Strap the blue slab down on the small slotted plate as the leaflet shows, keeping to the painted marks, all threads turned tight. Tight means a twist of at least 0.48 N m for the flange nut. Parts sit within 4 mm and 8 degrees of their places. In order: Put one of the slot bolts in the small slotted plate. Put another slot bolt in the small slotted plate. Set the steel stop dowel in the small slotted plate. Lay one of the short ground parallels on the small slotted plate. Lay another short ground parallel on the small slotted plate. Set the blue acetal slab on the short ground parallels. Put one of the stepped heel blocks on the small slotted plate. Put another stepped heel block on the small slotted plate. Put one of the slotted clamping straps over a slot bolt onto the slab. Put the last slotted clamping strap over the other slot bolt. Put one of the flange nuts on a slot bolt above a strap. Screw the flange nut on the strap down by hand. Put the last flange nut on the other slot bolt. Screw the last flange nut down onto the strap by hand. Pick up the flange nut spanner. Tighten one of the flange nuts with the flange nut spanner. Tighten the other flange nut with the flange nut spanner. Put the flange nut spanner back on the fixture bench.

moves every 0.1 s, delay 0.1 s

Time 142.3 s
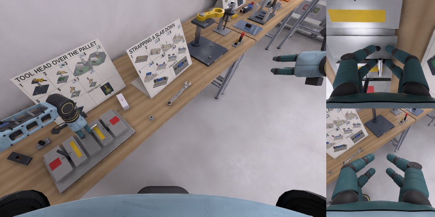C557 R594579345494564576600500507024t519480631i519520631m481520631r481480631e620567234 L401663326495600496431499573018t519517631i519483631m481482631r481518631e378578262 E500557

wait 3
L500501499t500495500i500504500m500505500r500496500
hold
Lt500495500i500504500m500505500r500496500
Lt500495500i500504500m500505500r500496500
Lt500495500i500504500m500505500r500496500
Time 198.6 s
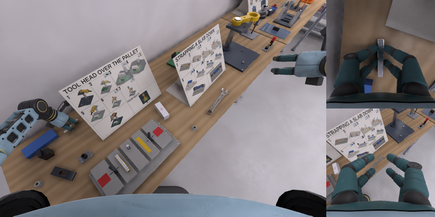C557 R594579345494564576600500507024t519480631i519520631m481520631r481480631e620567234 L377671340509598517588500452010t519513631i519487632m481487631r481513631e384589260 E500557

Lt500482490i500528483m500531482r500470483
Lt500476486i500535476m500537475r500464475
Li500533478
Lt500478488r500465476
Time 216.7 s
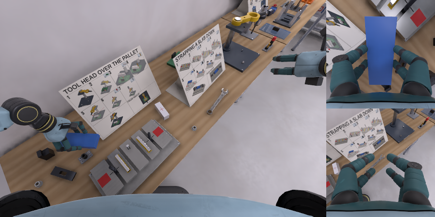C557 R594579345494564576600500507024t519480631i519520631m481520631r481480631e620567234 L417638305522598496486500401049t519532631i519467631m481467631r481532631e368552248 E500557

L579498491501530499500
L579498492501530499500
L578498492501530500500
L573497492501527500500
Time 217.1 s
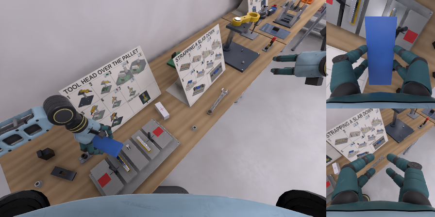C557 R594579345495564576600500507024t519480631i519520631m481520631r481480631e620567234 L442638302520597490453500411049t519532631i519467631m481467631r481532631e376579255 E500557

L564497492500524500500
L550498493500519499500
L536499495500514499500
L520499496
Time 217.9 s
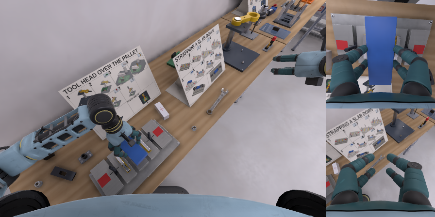C557 R594579345494564576600500507024t519480631i519520631m481520631r481480631e620567234 L463638299516597485432500427049t519532631i519467631m481467631r481532631e390593266 E500557

hold
hold
hold
L498499499
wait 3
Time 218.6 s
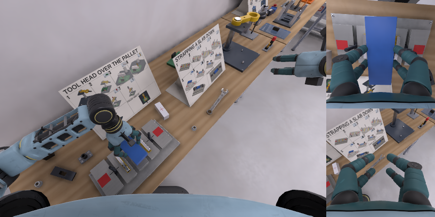C557 R594579345494564576600500507024t519480631i519520631m481520631r481480631e620567234 L462638299517597485432500427049t519532631i519467631m481467631r481532631e390593265 E500557

hold
R499495499e500495501 L499495499e499493502
R499487499e500487501 L499487499e499486502
R499477499e500478501 L499477499e499477502
R499469498e501472501 L499469498e500472502
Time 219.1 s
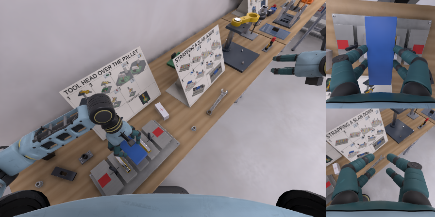C557 R594579345494564576600500507024t519480631i519520631m481520631r481480631e620567234 L462638299517597485432500427049t519532631i519467631m481467631r481532631e389593266 E500557

R500465498e501469502 L499465498e500470502
R500467498e501469501 L499466498e500471502
R499470499e501471501 L499470499e501473502
R499473499e500473501 L499473499e501474501
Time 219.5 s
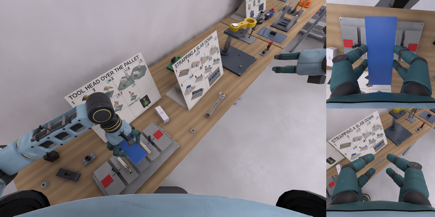C557 R594577345494564576600500507024t519480631i519520631m481520631r481480631e620567235 L462636299517597485432500427049t519532631i519467631m481467631r481532631e389592266 E500557

R499475499e500474500 L500476500e501474500
R499481498e499476498 L500481499e501476499
R499489498e499485499
Re500492499 L499494498
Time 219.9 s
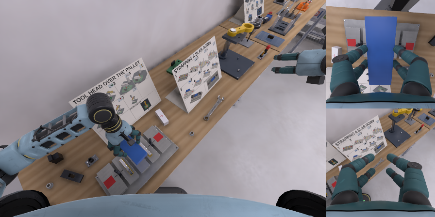C557 R594579345494564576600500507024t519480631i519520631m481520631r481480631e620567234 L462638299516597485432500427049t519532631i519467631m481467631r481532631e389593266 E500557

hold
hold
hold
hold
L499501499500504500500
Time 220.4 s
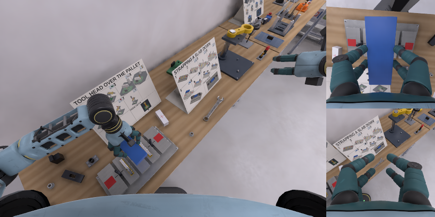C557 R594579345494564576600500507024t519480631i519520631m481520631r481480631e620567234 L462638299517597485432500427049t519532631i519467631m481467631r481532631e389593266 E500557

L499503499500509500500
L500506499500516500500
L500509500500523500500
L500512500500529500500
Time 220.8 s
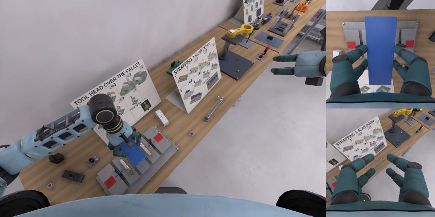C557 R594579345494564576600500507024t519480631i519520631m481520631r481480631e620567234 L462640299514597482422500438049t519532631i519467631m481467631r481532631e390593267 E500557

L500515500501534500500
L500516499501537500500
L500516498501538500500
L500516499500539500500
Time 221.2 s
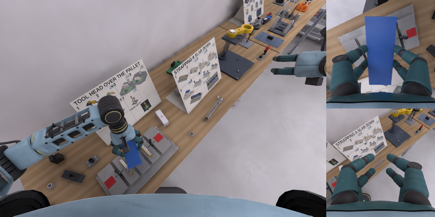C557 R594579345494564576600500507024t519480631i519520631m481520631r481480631e620567234 L462645299506598479404500473049t519532631i519467631m481467631r481532631e393594271 E500557

L500516499500539500500
L500516499500539500500
L500517499500538500500
L500517499500538500500
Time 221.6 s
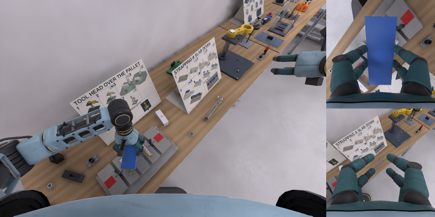C557 R594579345494564576600500507024t519480631i519520631m481520631r481480631e620567234 L462651299496597478401500517049t519532631i519467631m481467631r481532631e397594275 E500557

L500516498500538500500
L500516498501538500500
L500518498501536500500t500474493i500541483m500541483
L500526499501530500500
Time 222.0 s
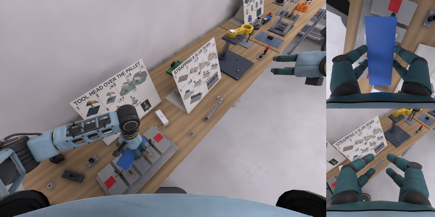C557 R594579345494564576600500507024t519480631i519520631m481520631r481480631e620567234 L462657299487597482417500556049t519532631i519467631m481467631r481532631e400594278 E500557

L500533499500523500500
L499534499500514500500
L499529499
L499518499
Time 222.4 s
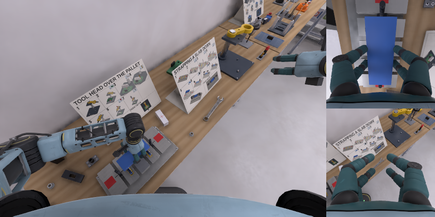C557 R594579345494564576600500507024t519480631i519520631m481520631r481480631e620567234 L462668299484597484431500572049t519532631i519467631m481467631r481532631e403596278 E500557

L499509499
hold
hold
hold
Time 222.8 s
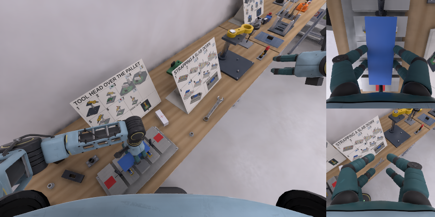C557 R594579345494564576600500507024t519480631i519520631m481520631r481480631e620567234 L462670299484597485431500572049t519532631i519467631m481467631r481532631e403597278 E500557

L499501498
L499504498500499499500
L499506498
L500507499
L500509499
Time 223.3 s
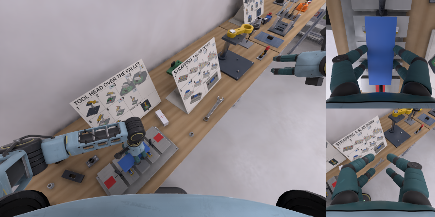C557 R594579345494564576600500507024t519480631i519520631m481520631r481480631e620567234 L462672299484598484430500572049t519532631i519467631m481467631r481532631e403597277 E500557

L500511499
L499511499
L499510499t500480495i500532489m500532489r500469490
Lt500493499i500511498m500511498r500489498
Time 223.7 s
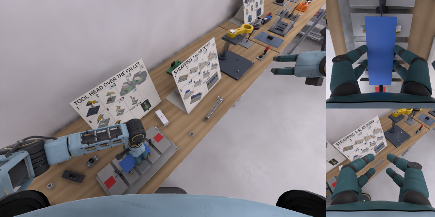C557 R594579345494564576600500507024t519480631i519520631m481520631r481480631e620567234 L462676299485598484430501572049t519532631i519467631m481467631r481532631e405598277 E500557

L499503499t500501500i500499500m500499500r500501500
Lt500503500i500497500m500497500r500503500
Lt500505500i500496500m500496500r500505500
R499499499 Lt500508500i500492500m500493500r500508500
Li500494500
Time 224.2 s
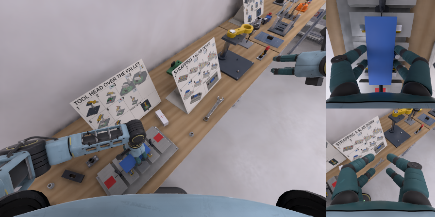C557 R594579345494564576600500507024t519480631i519520631m481520631r481480631e620567234 L462677299485598484430500572058t519537631i519463631m481463631r481537631e405599277 E500557

Lt500503500i500497500m500496500r500504500
Lm500499500r500501500
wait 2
L500492500
L502482502
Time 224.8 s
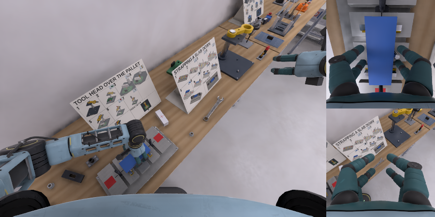C557 R594579345494564576600500507024t519480631i519520631m481520631r481480631e620567234 L462677299485598484430500572067t519542631i519459631m481458631r481542631e405598277 E500557

L503469504
L502458506t500494500i500505500m500505500r500495500
L494451506500500501500
L481449505499501502500t500495500i500505500m500505500r500495500
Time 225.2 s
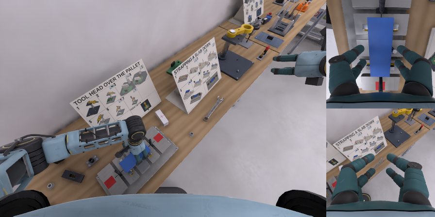C557 R594579345494564576600500507024t519480631i519520631m481520631r481480631e620567234 L463667300485598485430500572062t519539631i519461631m481460631r481540631e402595279 E500557

L461455504497502503500t500495500i500505500m500505500r500495500
L442464503496502504500i500505500m500505500r500495500
L428478503496503504500t500497500i500505500m500505500r500495500
L421488503496503505500t500489498i500518497m500517497r500482497
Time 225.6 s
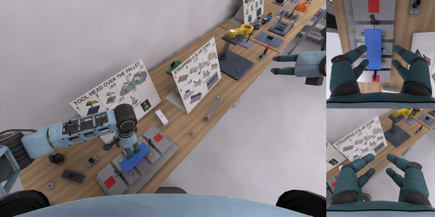C557 R594579345494564576600500507024t519480631i519520631m481520631r481480631e620567234 L451653302482597483432500573051t519533631i519466631m481466631r481534631e391587276 E500557

L418496503496503505500t500495500i500507499m500507499r500493499
L417498503496502505500t500502500i500497500m500497500r500503500
L417499503496502505500t500506501
L417499503496502505500i500494501m500494501r500506501
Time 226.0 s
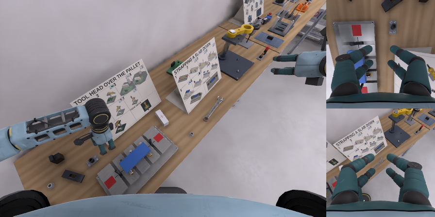C557 R594579345494564576600500507024t519480631i519520631m481520631r481480631e620567234 L425651304477595480434500575041t519529630i519472630m481472631r481528630e379576268 E500557

L418499503496503504500
L418500503497503504500
L418502503497502505500
L419507503497502505500
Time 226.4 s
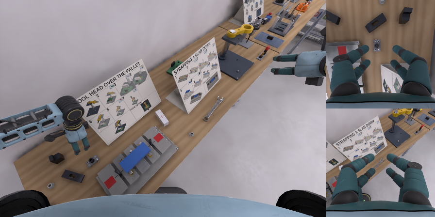C557 R594579345494564576600500507024t519480631i519520631m481520631r481480631e620567234 L398651306472593476436500577047t519532631i519468631m481468631r481532631e373568260 E500557

L427521503497503505500
L437537502497503505500
L451548500497503505500
L463550497
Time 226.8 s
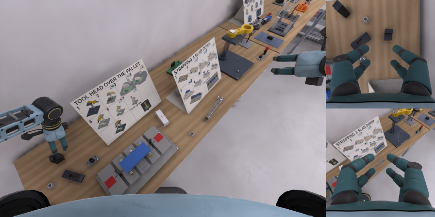C557 R594579345494564576600500507024t519480631i519520631m481520631r481480631e620567234 L375659307467590473438501578047t519532631i519468631m481468631r481532631e374570260 E500557

L476542495
L485532494
L493519495
L497510496
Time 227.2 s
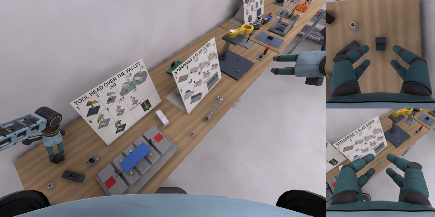C557 R594579345494564576600500507024t519480631i519520631m481520631r481480631e620567234 L366672306465589472439501579047t519532631i519468631m481468631r481532631e377575262 E500557

hold
hold
hold
hold
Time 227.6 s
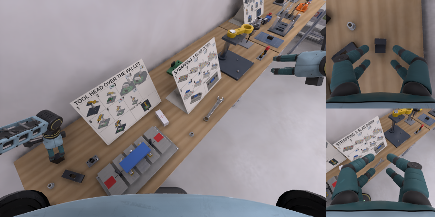C557 R594579345494564576600500507024t519480631i519520631m481520631r481480631e620567234 L366673306464589473439500579047t519532631i519468631m481468631r481532631e377576262 E500557

L500499499500500501500
L500500499
L499505498
L497511496500501500500e503503505
L494519493
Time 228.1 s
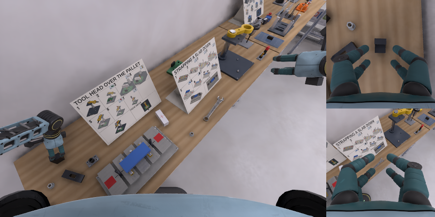C557 R594579345494564576600500507024t519480631i519520631m481520631r481480631e620567234 L365675305464589472439500579047t519532631i519468631m481468631r481532631e377576263 E500557

L491524492
L491526491
L491524491
L493519493
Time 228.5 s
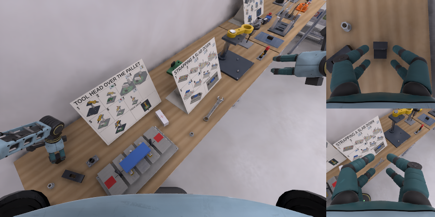C557 R594579345494564576600500507024t519480631i519520631m481520631r481480631e620567234 L362683303464589472440500580047t519532631i519468631m481468631r481532631e379580264 E500557

L494515494
L496509496
hold
hold
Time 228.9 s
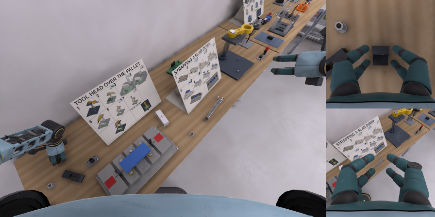C557 R594579345494564576600500507024t519480631i519520631m481520631r481480631e620567234 L361687302464589473440500580047t519532631i519468631m481468631r481532631e381582264 E500557

Lt500495500i500505500m500505500r500495500
hold
Lt500495500i500505500m500505500r500495500
Lt500495500i500505500m500505500r500495500
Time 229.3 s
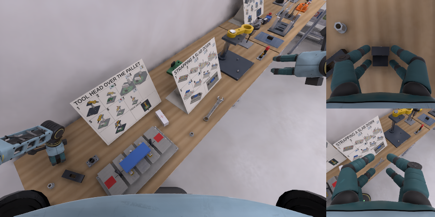C557 R594579345494564576600500507024t519480631i519520631m481520631r481480631e620567234 L361687302463589473440500580039t519527631i519473631m481472631r481528631e381582264 E500557

Lt500495500i500505500m500506500r500495500
Lt500495500i500505500m500506500r500495500
Lt500495500i500505500m500506500r500495500
Lt500501500i500499500m500501500r500495500
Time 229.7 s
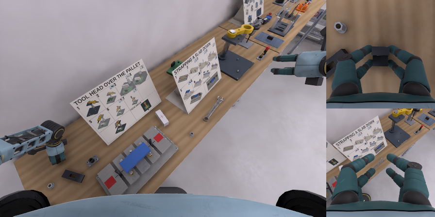C557 R594579345494564576600500507024t519480631i519520631m481520631r481480631e620567234 L361687302463589473440500580030t519523631i519476631m481477632r481522631e381582264 E500557

L500500499t500495499i500508498m500509498r500492498
Lt500485494i500523491m500524490r500478491
Lt500476490i500536482m500537481r500466482
Lt500475488i500538479m500539478r500463479
hold
Lt500476489
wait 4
L501499499
hold
hold
L501491499
L501482499
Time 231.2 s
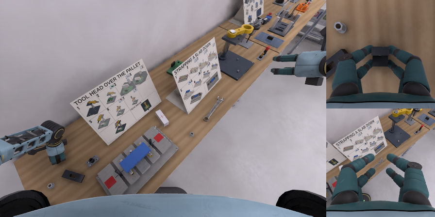C557 R594579345494564576600500507024t519480631i519520631m481520631r481480631e620567234 L361687302464589473440500580025t519520630i519479631m481479631r481520631e381582264 E500557

L501468500500497501500
L501457500500494500500
L501443500500486500500
L500435500500478500500
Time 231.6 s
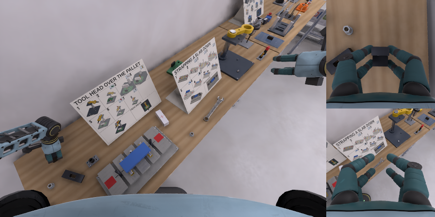C557 R594579345494564576600500507024t519480631i519520631m481520631r481480631e621567234 L361675302465589471435499576025t519520630i519479631m481479631r481520631e376574261 E500557

L502431501499470500500
L505432501499465500500
L514440503499463500500
L525450505499462500500
